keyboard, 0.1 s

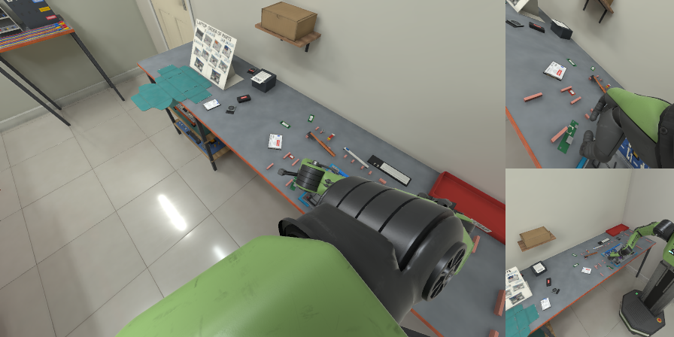R 197 625 336, 1 100 2, 44 -2 90, 11, tips 17 29 106, 18 65 108, 6 43 74, -10 40 66. Base. Camera 712, 0 86 52, 100 0 0

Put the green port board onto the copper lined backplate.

> f11
